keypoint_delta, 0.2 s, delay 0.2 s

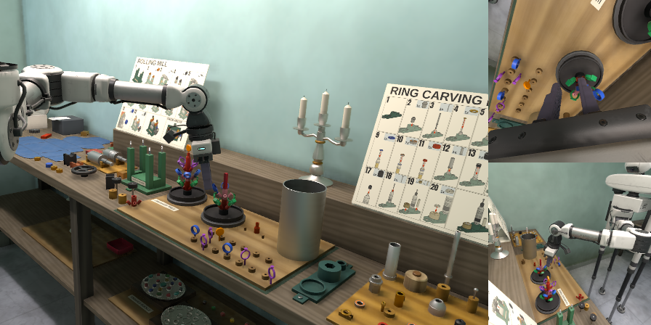R -73 342 1014, 18 98 1, -7 1 100, 28. Camera 461, 2 27 96, 100 -7 0

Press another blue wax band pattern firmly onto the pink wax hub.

R506505502497500495496500504
